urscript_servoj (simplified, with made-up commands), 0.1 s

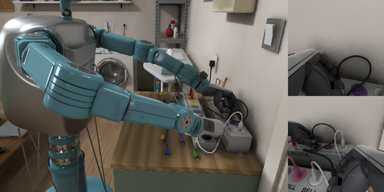R joints 95 53 -111 90 -96 8 -119, 617 -194 47, 7 70 -71, 100 -9 1, 2, tips 18 34 107, 19 57 108, 6 45 63. L joints 88 -6 -95 46 32 -42 125, 724 -100 77, 35 -62 -70, -88 -48 -2, 1, tips 19 -34 107, 19 -57 108, 7 -45 63. Torso joints 245. Base. Camera 445 -842 436, -7 93 -37, 100 7 0
right: servoj([1.6599, 0.9264, -1.9456, 1.5699, -1.6819, 0.1432, -2.0691])
right: rq_move(251)
right: set_thumb([0.018, 0.034, 0.107])
right: set_index([0.019, 0.057, 0.108])
right: set_middle([0.006, 0.045, 0.063])
left: servoj([1.5367, -0.1044, -1.6574, 0.8006, 0.5610, -0.7290, 2.1865])
left: rq_move(251)
left: set_thumb([0.019, -0.034, 0.107])
left: set_index([0.019, -0.057, 0.108])
left: set_middle([0.007, -0.045, 0.063])
set_torso([0.245])
set_base([0.000, 0.000, 0.0000])

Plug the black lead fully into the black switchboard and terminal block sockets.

right: servoj([1.6548, 0.9219, -1.9529, 1.5612, -1.6534, 0.1401, -2.0975])
right: rq_move(255)
right: set_thumb([0.021, 0.060, 0.089])
right: set_index([0.024, 0.034, 0.091])
left: servoj([1.5287, -0.1171, -1.6592, 0.7756, 0.5666, -0.7176, 2.1791])
left: rq_move(255)
left: set_thumb([0.021, -0.059, 0.090])
left: set_index([0.024, -0.035, 0.091])
left: set_middle([0.007, -0.045, 0.062])
set_base([0.000, 0.000, -0.0001])
